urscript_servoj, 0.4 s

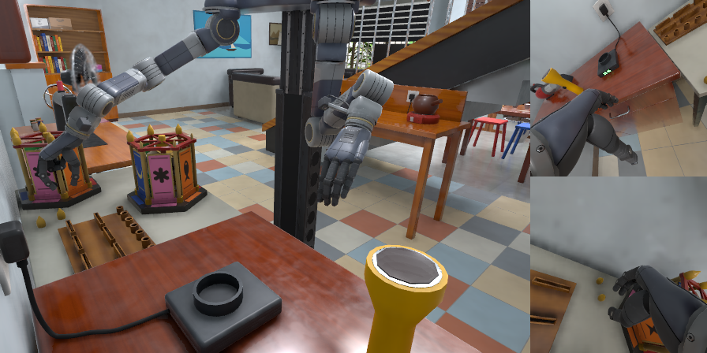R joints 31 61 -83 57 28 -62 67, 658 -259 843, -1 0 -100, 87 -50 -1, 30, tips 15 24 124, 24 70 125, 7 70 126, -10 40 66, -21 39 60. L joints 33 1 18 117 27 -92 -43, 350 379 894, 0 0 -100, -100 0 0, 96, tips 15 12 123, 21 -106 124, 4 -106 125, -13 -107 122, -28 -104 102. Torso joints 623. Base. Camera 969 647 1181, -74 -56 -37, -60 80 1
servoj([0.5431, 1.0674, -1.4477, 0.9883, 0.4858, -1.0882, 1.1747]) # right
rq_move(174) # right
set_thumb([0.015, 0.024, 0.124]) # right
set_index([0.024, 0.070, 0.125]) # right
set_middle([0.007, 0.070, 0.126]) # right
set_ring([-0.010, 0.040, 0.066]) # right
set_little([-0.021, 0.039, 0.060]) # right
servoj([0.5689, 0.0177, 0.3061, 2.0434, 0.4749, -1.6059, -0.7469]) # left
rq_move(0) # left
set_thumb([0.015, 0.012, 0.123]) # left
set_index([0.021, -0.106, 0.124]) # left
set_middle([0.004, -0.106, 0.125]) # left
set_ring([-0.013, -0.107, 0.122]) # left
set_little([-0.028, -0.104, 0.102]) # left
set_torso([0.623])
set_base([0.000, 0.000, 0.0000])

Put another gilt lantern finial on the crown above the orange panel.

servoj([0.4357, 1.0323, -1.4222, 0.7386, 0.4818, -0.9117, 1.1438]) # right
set_thumb([0.015, 0.024, 0.125]) # right
set_little([-0.021, 0.040, 0.059]) # right
servoj([0.5691, 0.0159, 0.3063, 2.0428, 0.4759, -1.6045, -0.7482]) # left
